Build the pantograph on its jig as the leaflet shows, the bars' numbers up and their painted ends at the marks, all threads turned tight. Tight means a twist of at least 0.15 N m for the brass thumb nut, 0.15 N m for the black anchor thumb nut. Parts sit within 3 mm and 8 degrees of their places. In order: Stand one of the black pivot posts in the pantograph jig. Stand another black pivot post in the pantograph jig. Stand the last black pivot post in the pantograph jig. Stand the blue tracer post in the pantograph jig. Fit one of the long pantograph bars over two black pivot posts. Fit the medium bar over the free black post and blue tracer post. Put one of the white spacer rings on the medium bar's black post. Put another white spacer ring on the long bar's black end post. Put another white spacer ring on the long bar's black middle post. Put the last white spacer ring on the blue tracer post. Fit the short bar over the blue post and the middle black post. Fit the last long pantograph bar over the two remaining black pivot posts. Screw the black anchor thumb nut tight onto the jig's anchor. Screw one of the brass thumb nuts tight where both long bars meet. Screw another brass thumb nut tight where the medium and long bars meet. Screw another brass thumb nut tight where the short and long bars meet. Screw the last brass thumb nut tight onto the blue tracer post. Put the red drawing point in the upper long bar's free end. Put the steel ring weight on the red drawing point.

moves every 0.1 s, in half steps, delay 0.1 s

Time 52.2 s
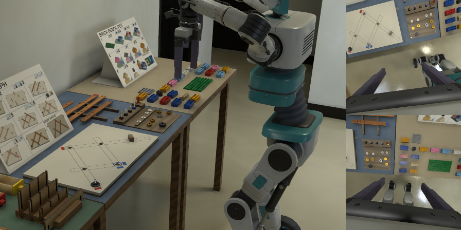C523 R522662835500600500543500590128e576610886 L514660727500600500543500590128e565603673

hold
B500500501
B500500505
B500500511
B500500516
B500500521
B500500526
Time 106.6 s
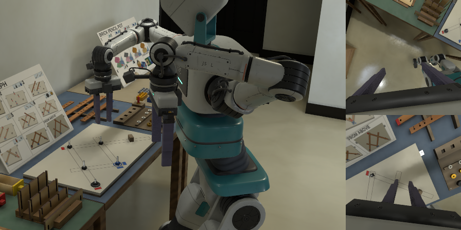C523 R435715735500600499586500552036e477639798 L495660562500600500479500598128e569604551

R460500612503538501500
R457500611503540501500
R457500611500540500500
R458500613500538500500
R458500613503538501500
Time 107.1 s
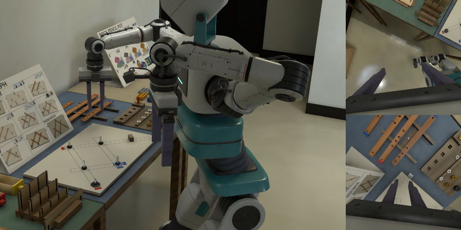C523 R424715766500600499599500517036e488641804 L495660562500600500479500598128e569604551

R457500611503538501500
R459500608503538501500e487492495 Le500500500
R460502606503536501500
R461508594501532502500
R468520578503526501500
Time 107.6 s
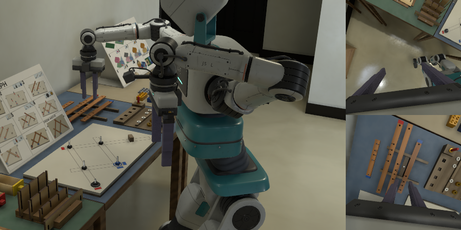C523 R413715796500600499598499481036e487640803 L495660562500600500479500598128e569604551

R477532553503518501500
R486542530503510501500
R494538511503504501500
R497526503
R497512499
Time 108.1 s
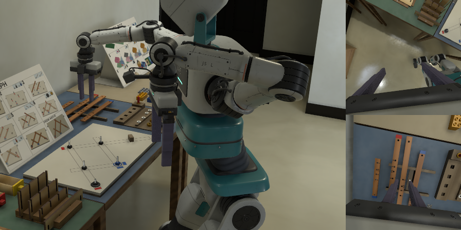C523 R408723810501600500594499466036e481641800 L495660562500600500479500598128e569604551

hold
hold
hold
hold
R498510501500500500494
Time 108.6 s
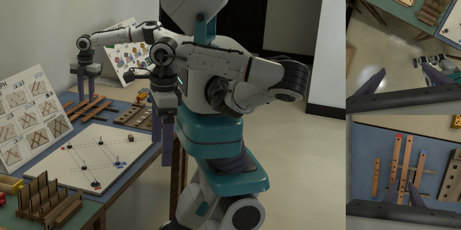C523 R408725810500600500594500466036e481642800 L495660562500600500479500598128e569604551

R497522499
R499534498
R500540500
R500534500
R500522500
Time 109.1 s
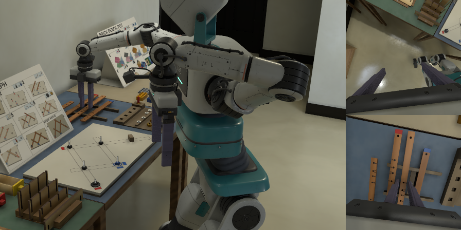C523 R407732810500600500594500466030e479643799 L495660562500600500479500598128e569604551

R500510500
hold
hold
R500500500500500500470
hold
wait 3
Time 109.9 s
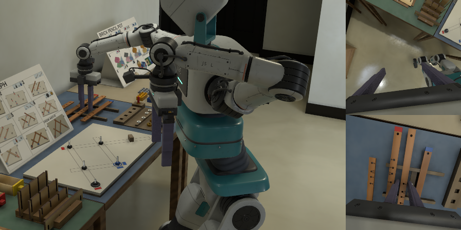C523 R407734809500600500594500466022e478644798 L495660562500600500479500598128e569604551

hold
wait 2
R500488500
R500472500
R506448498498496501500
R516430491500492500500
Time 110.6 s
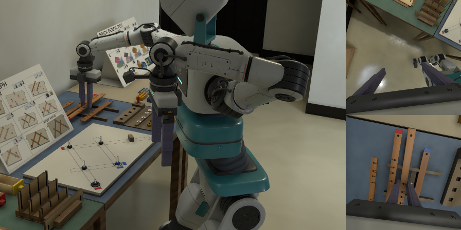C523 R408730809500600500594500467022e479644799 L495660562500600500479500598128e569604551

R536434478500480500500
R555452466499466498500
R573476448499454498500
R578492426499448498500
R559500404499456498500
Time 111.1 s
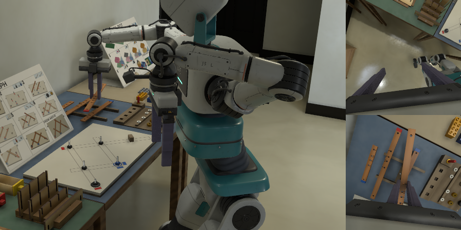C523 R421717800499600501600501495022e494641806 L495660562500600500479500598128e569604551

R535502388498470496500
R515502379497480497500
R500502376497486499500
R496500376497488499500e440490480 Le500500500
R496500376499490498500
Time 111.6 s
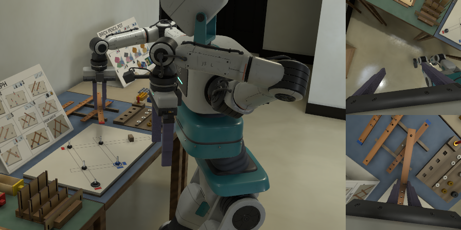C523 R427717769500600501598500519022e494642806 L495660562500600500479500598128e569604551

R494498377498490501500
R497502378497488499500
R495500379498488501500
R495500379500490500500e420486443
R497500378500490500500
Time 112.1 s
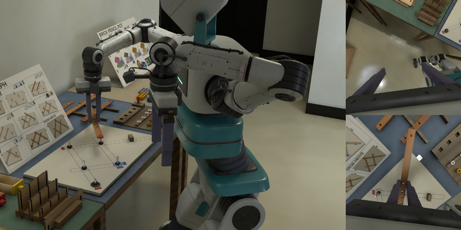C523 R426717735500600501596500529022e474639796 L495660562500600500479500598128e569604551

R495500379498490501500
R495500379498490501500
R495500379498488501500e434494410
R495500379498488501500e442496407
R495500383498490501500e450496402
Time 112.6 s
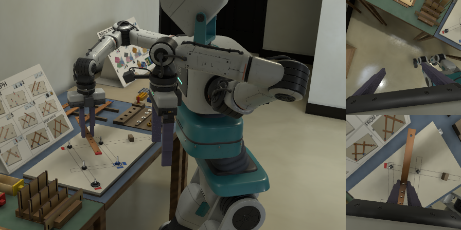C523 R425718702500600501592500539022e452637773 L495660562500600500479500598128e569604551

R497500393498490501500
R497504410498492501500
R496518434498494501500
R498534460
R499532481
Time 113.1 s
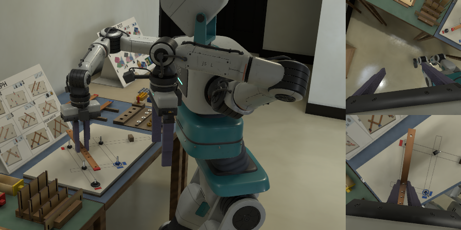C523 R424721677500600501589499545022e442639748 L495660562500600500479500598128e569604551

R500522496
R500512500
hold
hold
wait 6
R500502500
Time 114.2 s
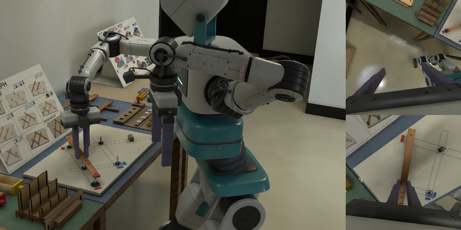C523 R424725676500600500589500545022e442641747 L495660562500600500479500598128e569604551

R499504498
R500508500
R500510500
R500510500
R500510500
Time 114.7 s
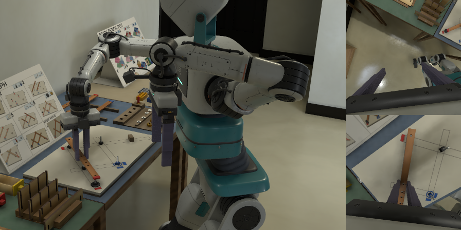C523 R424726676500600500589500545022e442642747 L495660562500600500479500598128e569604551

R502512499
R502512499
R500510500
R498512501
R500512500
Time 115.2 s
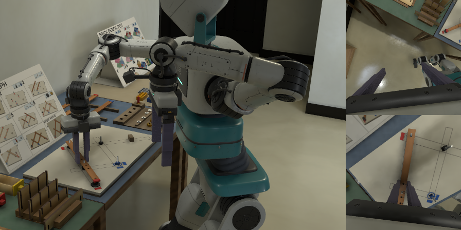C523 R424729676500600500589500545022e442643747 L495660562500600500479500598128e569604551

R500510500
R500508500
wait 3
R500500500500500500514
hold
hold
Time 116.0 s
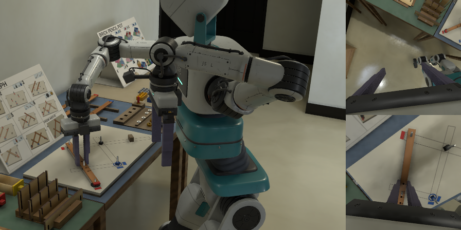C523 R424731676500600500589500545022e442644746 L495660562500600500479500598128e569604551

hold
hold
hold
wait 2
R500488500
R501472502
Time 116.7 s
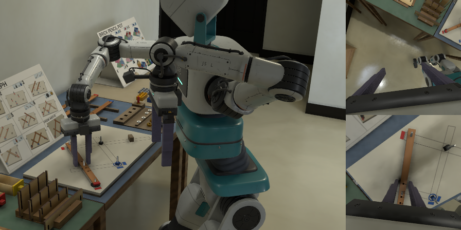C523 R424731676500600500589500545036e442644746 L495660562500600500479500598128e569604551

R500446504500496500500e504466514
R501430513500492500500e505460522
R499436535500482500500e511468541
R500456563499468498500e518476560
R497474590499454498500
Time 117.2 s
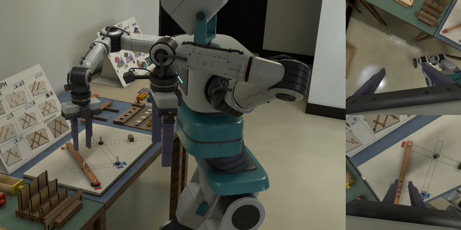C523 R424717682499600500584501554036e443637752 L495660562500600500479500598128e569603551

R496490610502444499500
R496498621502438499500
R497502623502436499500
R497502623500436500500e566502590
R497500623502436499500e569502582
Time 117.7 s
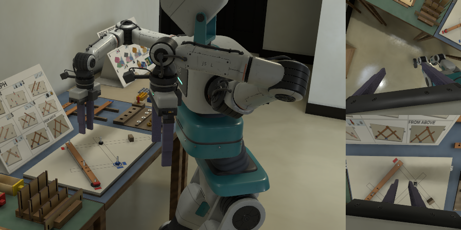C523 R423715713500600500543501590036e455637777 L495660562500600500479500598128e569604551

R497500623502436499500e571504572
R497502623502436499500
R497500623502436499500
R497498623502436499500
R497500623502436499500
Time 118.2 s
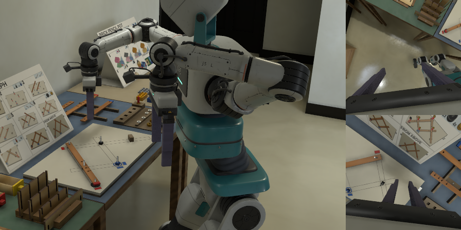C523 R422714747500600499484501599036e475638797 L495660562500600500479500598128e569604551

R497502623503436501500
R497502623503436501500
R496500621502434499500
R495500619500436500500
R497502616501440502500
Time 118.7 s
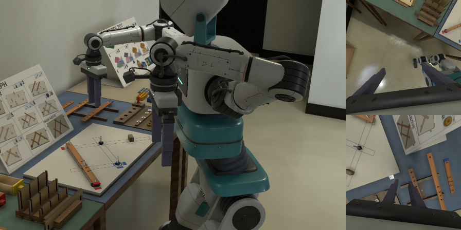C523 R421715780500600499431501572036e491641805 L495660562500600500479500598128e569604551

R497506603503446501500
R496516584503454501500
R496532558503468501500
R499544533503482501500
R499540513
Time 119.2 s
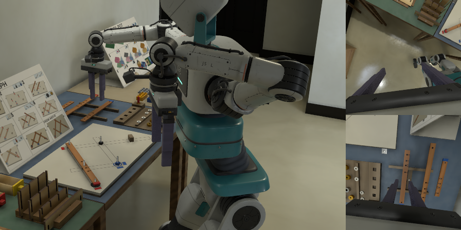C523 R421720803500600500408501539036e495642806 L495660562500600500479500598128e569604551

R500526504500498500500
R500512500500498500500
hold
hold
hold
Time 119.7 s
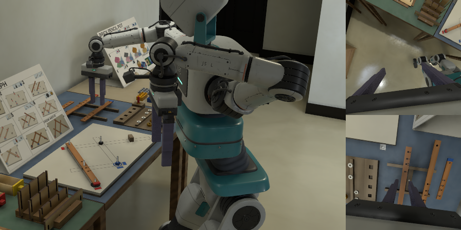C523 R421725804500600500407500536036e494642806 L495660562500600500479500598128e569604551

hold
R498510501
R499522503
R499536503
R498542501
R500536500
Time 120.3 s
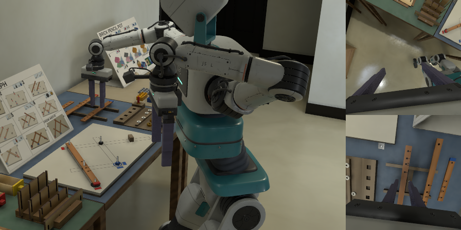C523 R421729804500600500407500536036e493643805 L495660562500600500479500598128e569604551

R500522500
R500510500
R500502500
hold
R500500500500500500465
R500500500
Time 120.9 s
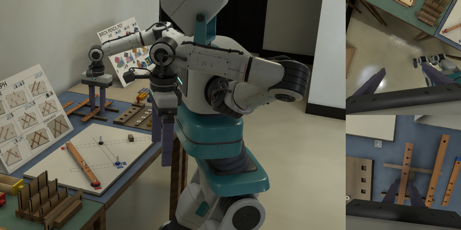C523 R421735804500600500407500536036e492643805 L495660562500600500479500598128e569604551

hold
hold
hold
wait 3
R500486500
R501470497500502500500
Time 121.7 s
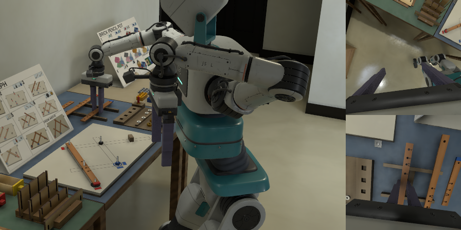C523 R421735804500600500407500536021e492643805 L495660562500600500479500598128e569604551

R503446492500506500500
R508430484500510500500
R519434462500524500500
R529454436500542500500
R541476411499556498500
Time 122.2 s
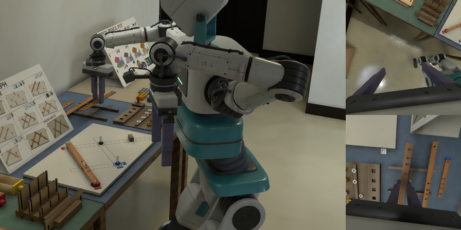C523 R423721800499600500411499546021e497642807 L495660562500600500479500598128e569604551

R549492395499568498500
R553500387499572498500
R555502384497574499500
R553502383497576499500
R548502380497576497500
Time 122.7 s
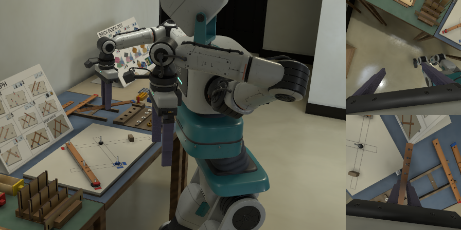C523 R435717772499600501455498589021e501642808 L495660562500600500479500598128e569604551

R539502380497578497500
R528502380497578499500
R516502378497580499500e411498463 Le500500500
R509502377497582499500e399496451
R500500381498582501500e397498439
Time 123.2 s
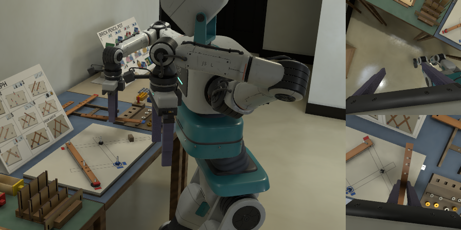C523 R445717740500600501526499596021e485642802 L495660562500600500479500598128e569604551

R495502385497580499500e401500429
R492502397497572499500e413498428
R492504412498560501500
R493516436498544501500
R496530458498530501500
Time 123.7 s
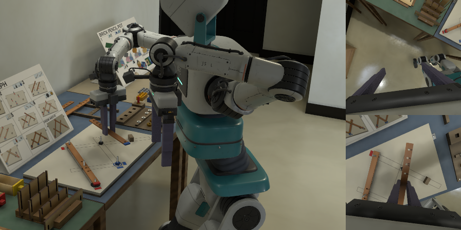C523 R443718711500600501582499558021e460642783 L495660562500600500479500598128e569604551

R499534481498516501500
R500526494
R499514498
R500506500
hold
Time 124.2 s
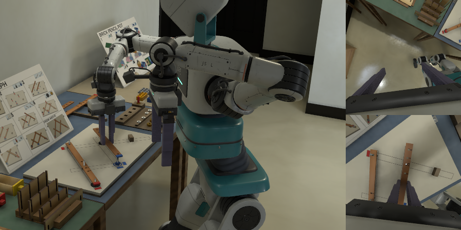C523 R443725705500600500589500545021e456645778 L495660562500600500479500598128e569604551

hold
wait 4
R497500499
R497502499
R499504498
R500506500
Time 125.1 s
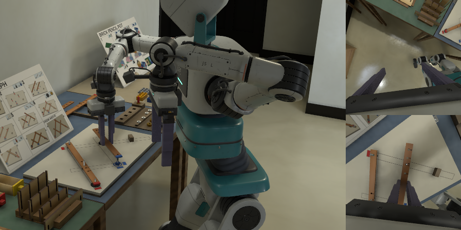C523 R442725705500600500589500545021e456645778 L495660562500600500479500598128e569604551

R500508500
R500510500
R500512500
R500512500
R500510500
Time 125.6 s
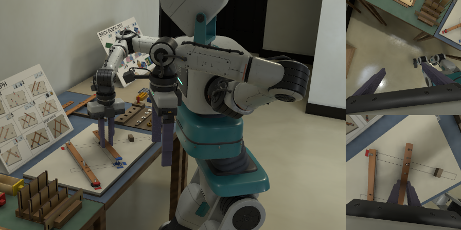C523 R442727705500600500589500545021e456647778 L495660562500600500479500598128e569604551

R500510500
R500512500
R500512500
R500510500
R500508500
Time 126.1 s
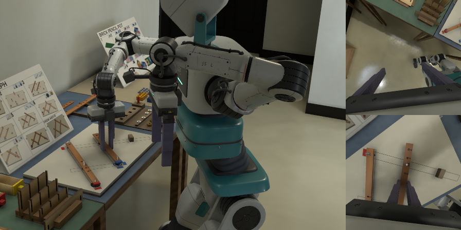C523 R443731705500600500589500546021e456648778 L495660562500600500479500598128e569604551

hold
R500504500
hold
hold
R500500500
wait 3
R500500500500500500515
R500502500
hold
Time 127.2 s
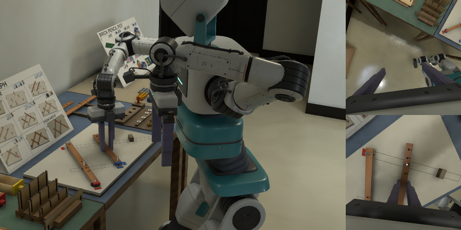C523 R442731705500600500589500546021e455648778 L495660562500600500479500598128e569604551

hold
R500502500
hold
hold
hold
R500488500
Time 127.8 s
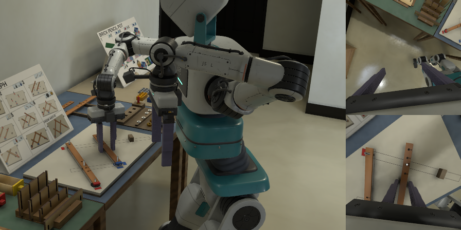C523 R443732705500600500589500546036e455649777 L495660562500600500479500598128e569604551

R501472502
R500448506
R502432516500500500494
R508436540
R513452566
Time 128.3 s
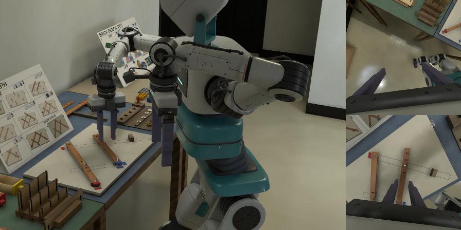C523 R443719708500600500589501546036e457645780 L495660562500600500479500598128e569604551

R515474593
R518492612
R522500621
R526500619
R533500616
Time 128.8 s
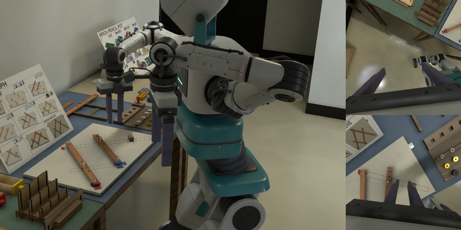C523 R448715736499600499589501546030e481642800 L495660562500600500479500598128e569604551

R541500615
R550500614e636500525
R555502607e637506512 Le500502500
R556506593e622506497
R550512579e602500490
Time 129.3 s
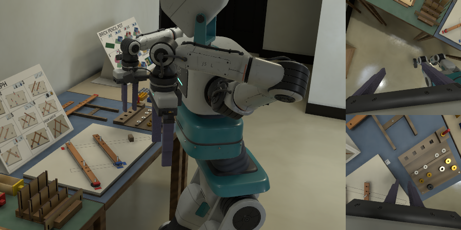C523 R462715768499600499589501546030e526643809 L495659562500600500479500598128e569604551

R537528556e567496489
R522540536e531496491
R510536518
R503524507
R500512500
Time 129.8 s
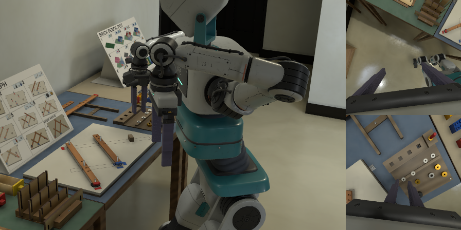C523 R468722777500600500589500546030e536642808 L495660562500600500479500598128e569604551

hold
hold
R500500500
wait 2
R500510500
R500522500
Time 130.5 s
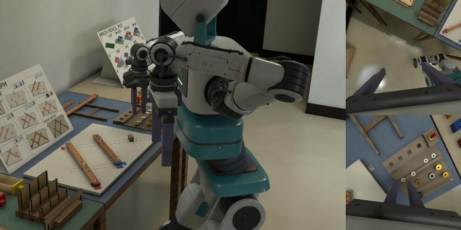C523 R468724777500600500589500546030e535642808 L495660562500600500479500598128e569604551

R500534500
R500540500
R500532500
R500520500
hold
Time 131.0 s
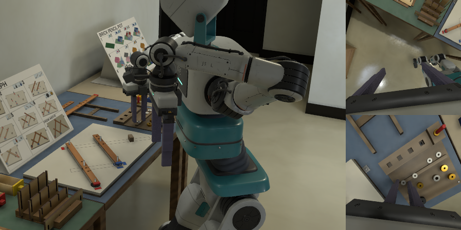C523 R468732777500600500589500546030e532641808 L495660562500600500479500598128e569604551

R500502500
hold
R500500500500500500470
hold
hold
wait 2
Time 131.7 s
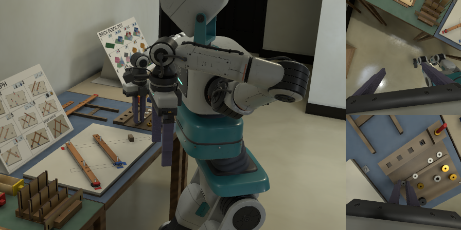C523 R468733777500600500589500546017e532641808 L495660562500600500479500598128e569604551

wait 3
R500488500
R499472498e510506498
R494450492e508508499
R487432479e492508501
R473436455
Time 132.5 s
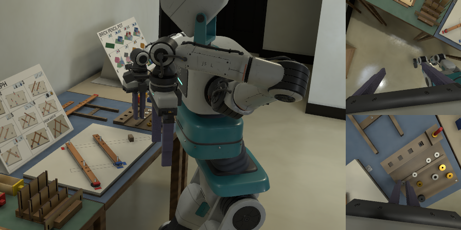C523 R467727776500600500589500545017e533642808 L495659562500600500479500598128e569604551

R461450432
R448472411
R441490399
R439498395
R439500395
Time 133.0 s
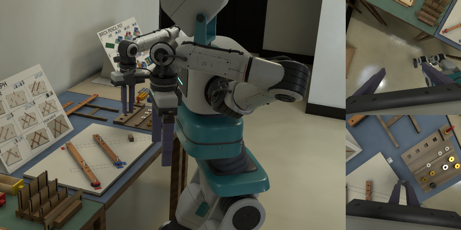C523 R456716757500600501589499545017e509642809 L495660562500600500479500598128e569604551

R441500395
R442500397e377496443
R445502406e393494441
R453504420e418496443
R468518444e446504458
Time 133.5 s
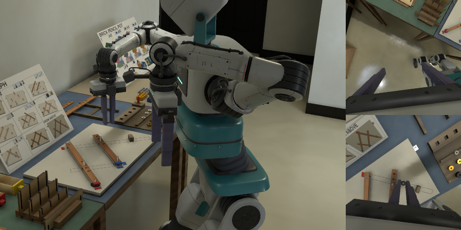C523 R440716729501600501589499545017e473641796 L495660562500600500479500598128e569604551

R479532465
R489532485
R498522494
R500512500
hold
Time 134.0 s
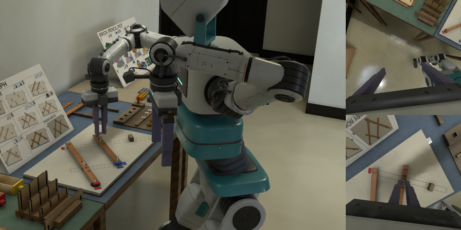C523 R435722720500600500589500545017e465643788 L495660562500600500479500598128e569604551

hold
R500500500
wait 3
R498502501502500499500
hold
R500504500502500499500
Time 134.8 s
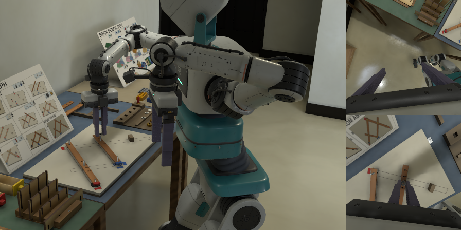C523 R435723720500600501589500546017e464644788 L495660562500600500479500598128e569604551

R500506500
R500508500
R500508500
R500508500
R500510500
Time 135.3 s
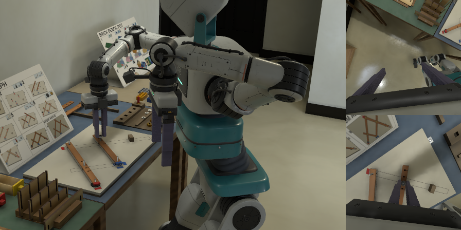C523 R435725720500600501589499545017e464644787 L495660562500600500479500598128e569604551

R500512500
R500510500
R500510500
R500510500
R500508500
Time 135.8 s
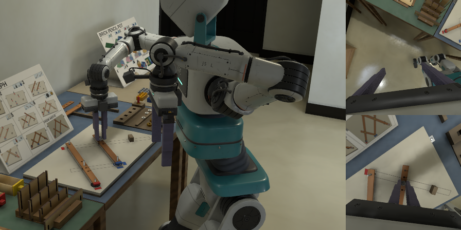C523 R435728720500600501589499546017e464645787 L495660562500600500479500598128e569604551

R500506500
hold
hold
R500500500500500500513
hold
hold
